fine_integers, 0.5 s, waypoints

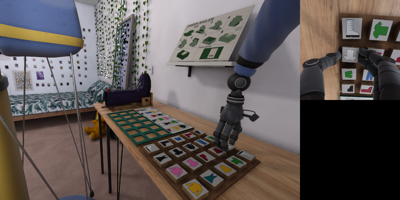R 600 -560 776, 1 0 -100, -98 18 -1, 51, tips 0 -38 177, 15 36 178, -15 36 178. Camera -17 -719 1083, 66 71 -23, 74 -68 4
60011,-55955,77584,-20060,24114,-99,5130,0,-3777,17656,1517,3603,17790,-1517,3603,17790

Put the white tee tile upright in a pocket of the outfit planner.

60060,-56048,77313,-20138,24035,-11,3152,0,-2756,17486,1517,2800,17706,-1517,2804,17694
